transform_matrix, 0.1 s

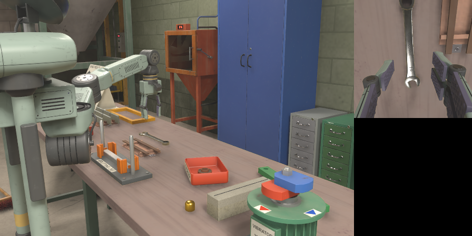R 718 430 120, 0 -1 -100, -100 4 0, 56. Base. Camera -36 -959 469, 52 82 -23, 84 -54 -2
matrix: -0.044 -0.999 -0.002 0.718 -0.999 0.044 -0.006 0.430 0.007 0.002 -1.000 0.120; gripper: 0.056
base: 0.000 0.000 0.000

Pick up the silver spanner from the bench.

matrix: -0.029 -1.000 0.001 0.721 -1.000 0.029 0.005 0.437 -0.005 0.000 -1.000 0.119
